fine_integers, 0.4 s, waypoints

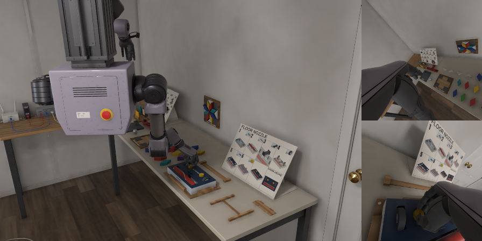R 481 -369 71, 1 -2 -100, -9 -100 1, 12, tips 13 34 122, 22 59 124, 5 63 124, -12 43 55, -28 41 51. L 643 -31 668, 0 0 -100, -100 0 0, 96, tips 15 12 123, 26 -105 124, 5 -106 125, -16 -106 122, -40 -102 103. Base. Camera -1198 -352 967, 94 2 -35, 1 -100 -2
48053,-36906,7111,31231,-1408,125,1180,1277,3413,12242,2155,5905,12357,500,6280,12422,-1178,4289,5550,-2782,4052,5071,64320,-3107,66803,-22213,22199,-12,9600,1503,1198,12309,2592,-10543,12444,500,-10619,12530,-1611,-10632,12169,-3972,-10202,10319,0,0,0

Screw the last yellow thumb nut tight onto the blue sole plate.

47916,-36766,6703,29289,-11054,-90,0,1868,6308,10842,2054,4690,11855,500,4765,11709,-1156,4219,5610,-2765,4077,5039,64314,-3064,66795,-22215,22203,2,9600,1500,1194,12310,2591,-10540,12445,500,-10616,12531,-1611,-10632,12169,-3972,-10200,10319,0,7,2
